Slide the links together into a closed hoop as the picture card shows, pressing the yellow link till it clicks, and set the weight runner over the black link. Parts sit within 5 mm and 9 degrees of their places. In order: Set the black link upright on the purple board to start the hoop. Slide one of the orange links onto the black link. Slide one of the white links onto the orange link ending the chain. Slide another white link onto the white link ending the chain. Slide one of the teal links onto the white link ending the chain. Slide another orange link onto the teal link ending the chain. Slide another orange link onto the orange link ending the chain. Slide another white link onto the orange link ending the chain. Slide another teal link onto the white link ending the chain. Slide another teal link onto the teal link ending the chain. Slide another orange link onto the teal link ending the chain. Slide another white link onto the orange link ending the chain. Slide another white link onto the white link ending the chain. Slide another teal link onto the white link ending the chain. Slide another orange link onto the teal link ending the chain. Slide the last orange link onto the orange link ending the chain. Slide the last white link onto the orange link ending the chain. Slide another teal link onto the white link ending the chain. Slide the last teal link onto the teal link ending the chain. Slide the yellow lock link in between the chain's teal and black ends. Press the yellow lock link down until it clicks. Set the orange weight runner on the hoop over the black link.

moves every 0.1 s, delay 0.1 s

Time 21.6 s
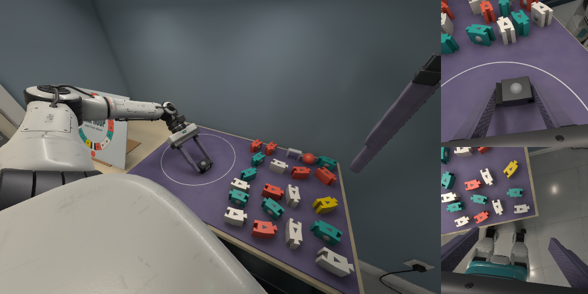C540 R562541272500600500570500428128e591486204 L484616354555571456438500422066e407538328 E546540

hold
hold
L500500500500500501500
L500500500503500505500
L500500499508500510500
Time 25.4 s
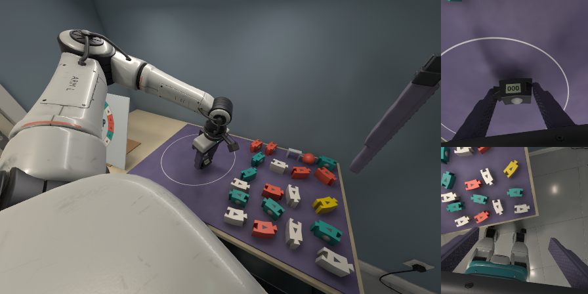C540 R562541272500600500570500428128e591486204 L483610354485598512438500422066e418523333 E546540

L501501499475500470500
L501502499475500470500
L501503498477500471500
L501504498480500475500
L501506499485500481500
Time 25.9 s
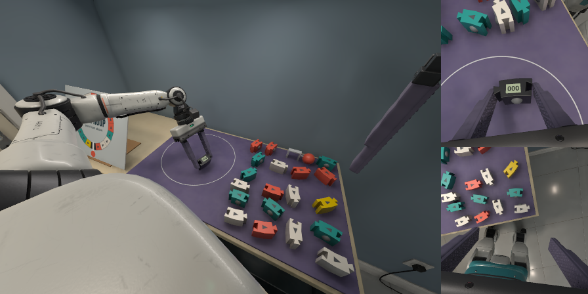C540 R562541272500600500570500428128e591486204 L484611353541585467438500422066e402544324 E546540

L501508500490500487500
L501509501494500492500
L500509501
L500508500
L500505499
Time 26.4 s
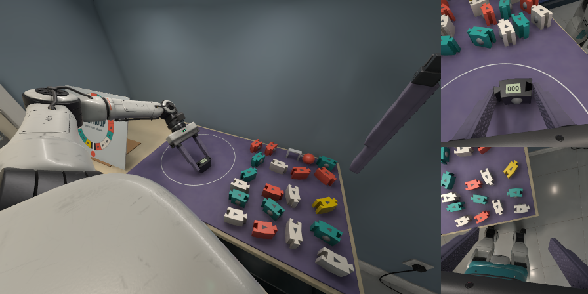C540 R562541272500600500570500428128e591486204 L484615354555571456438500422066e406539327 E546540

L500503500500500500522
hold
hold
hold
hold
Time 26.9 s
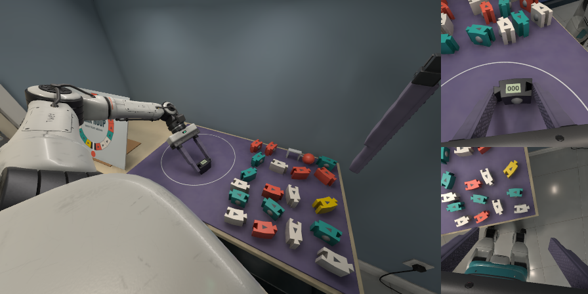C540 R562541272500600500570500428128e591486204 L484616354555571456438500422081e407538328 E546540

hold
L500498499501500501500
L500492499504500505500
L500487499507498510500e485518488
L500484499511492516500e485522485
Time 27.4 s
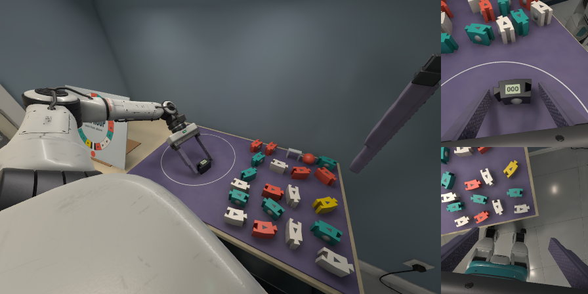C540 R562541272500600500570500428128e591486204 L484614353552575459438500421088e403543324 E546540

L499484500513484521500
L499484503513475524500
L499485502511469526500
L499487501507463525500
L498489500503457522460
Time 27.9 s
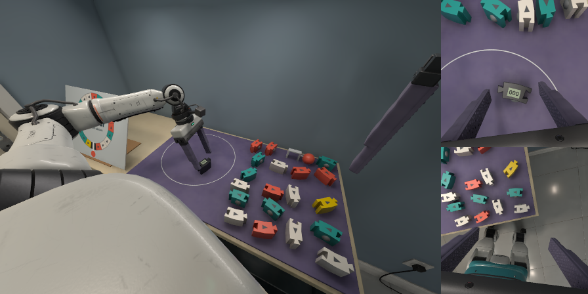C540 R562541272500600500570500428128e591486204 L484605354522597494477499403088e403541325 E546540

L498492499499454516460
L499494498497453510460
L499496498498458505500
L499499499499465502460
L500500499500475500500
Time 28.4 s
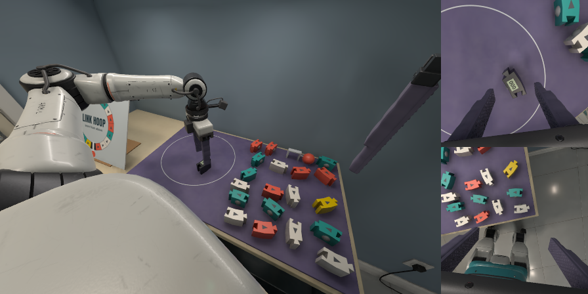C540 R562541272500600500570500428128e591486204 L483602353500600500557500418052e411529330 E546540

L500500500500484500500
L500500500500492500500
hold
hold
hold
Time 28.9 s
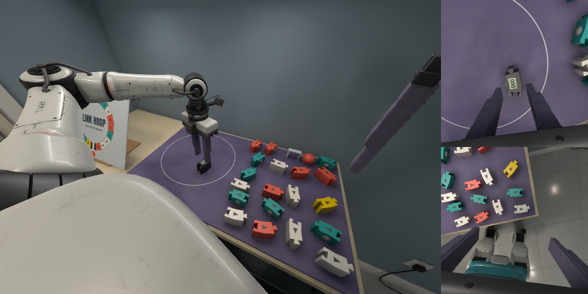C540 R562541272500600500570500428128e591486204 L483602353500600500573500432044e411529330 E546540

hold
L500510500500499500500
L499519500
L499522500e500505501
L500521500e502506502
L501515500
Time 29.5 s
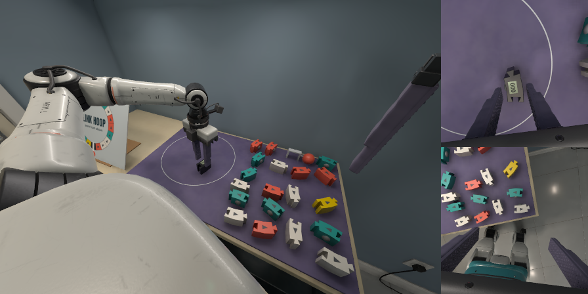C540 R562541272500600500570500428128e591486204 L483611353500600500574500432044e412531331 E546540

L500507500500500500477
L500502500
hold
hold
hold
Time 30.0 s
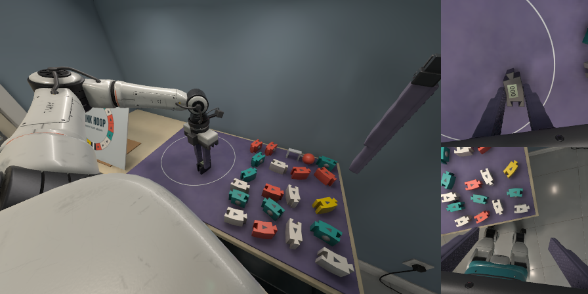C540 R562541272500600500570500428128e591486204 L483613353500600500574500432032e412531331 E546540

hold
L500499500
L500491500
L500482500
L500476500
L499473499500501500500
L496475498500506500500
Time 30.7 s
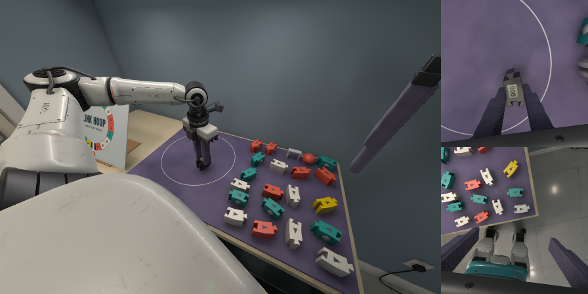C540 R562541272500600500570500428128e591486204 L483604353500600500573500432032e411531330 E546540

L491480495500512500500
L485488491499520500500
L478495489499528501500
L473499486500536501500
L470500483500540500500
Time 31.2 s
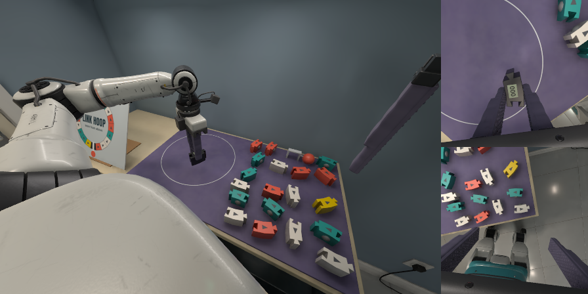C540 R562541272500600500570500428128e591486204 L474596349500600500543500410032e402543324 E546540

L469500481500542500500e483541476
L470501480500541501500e486531476
L475501482500535502500e487516479
L481501487500527502500e488506483
L487506491499518501500e491504486
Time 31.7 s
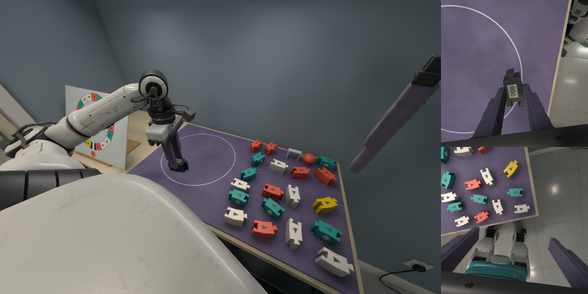C540 R562541272500600500570500428128e591486204 L459597339501600501471501404032e394558311 E546540

L492512494499511500500
L497519498500505500500
L499524499
L500522500
L500517500500500500500
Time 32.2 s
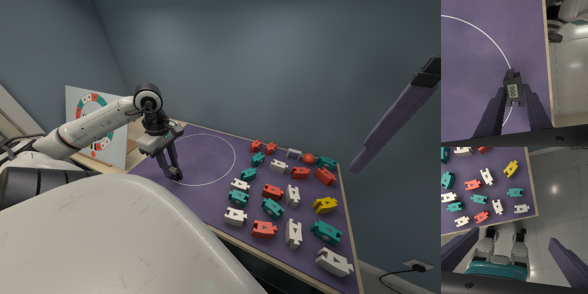C540 R562541272500600500570500428128e591486204 L456606336500600500458500409032e391562305 E546540

L500510500
hold
hold
hold
L500504500
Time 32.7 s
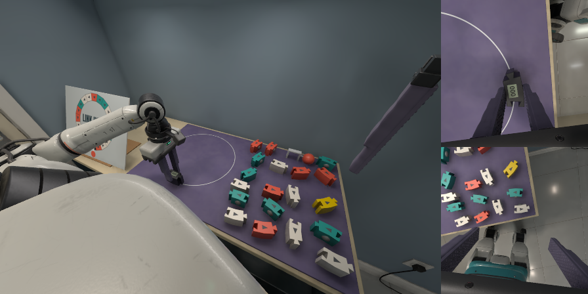C540 R562541272500600500570500428128e591486204 L456610336500600500458500409032e391562305 E546540

L500507500
L500507500
L500505500500500500512
L500503499
hold
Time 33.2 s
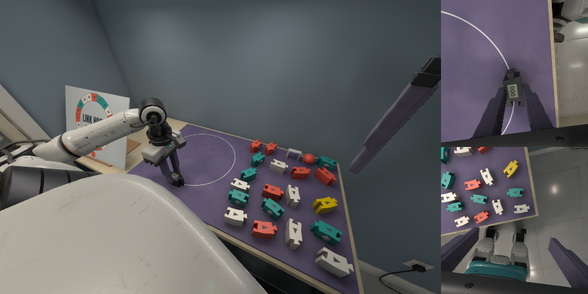C540 R562541272500600500570500428128e591486204 L456613336500600500458500409032e391563304 E546540

hold
hold
hold
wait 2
L500492501
L500484501
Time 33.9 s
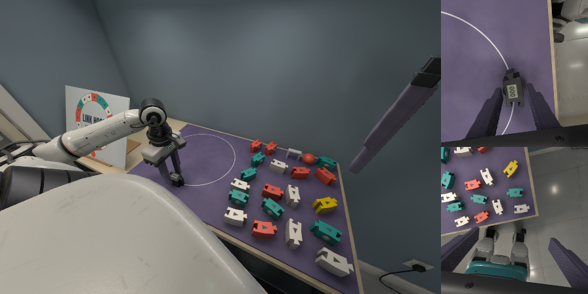C540 R562541272500600500570500428128e591486204 L456612336500600500458500409044e391563304 E546540

L500478500
L501475500
L507473500500499500500
L514472501
L519477501500498500500
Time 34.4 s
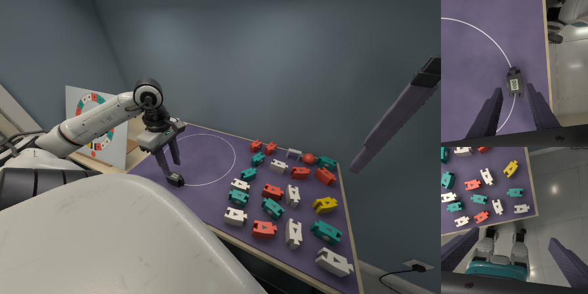C540 R562541272500600500570500428128e591486204 L459597337500600500459500409044e394558311 E546540

L519484501
L512492501500499500500
L504498500
hold
L500500500
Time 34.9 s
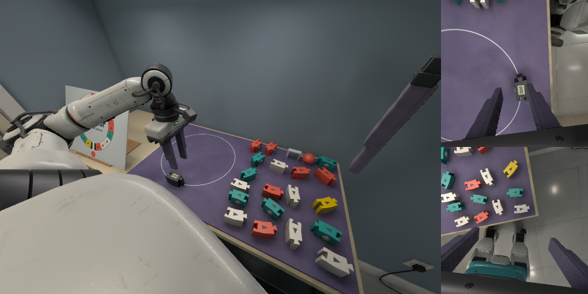C540 R562541272500600500570500428128e591486204 L465593337500600500461500408044e397552317 E546540

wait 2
L501500500
L502501499499500500500
L503501499499500499500
L504502499499499499500
L505502499499499499500e502504502
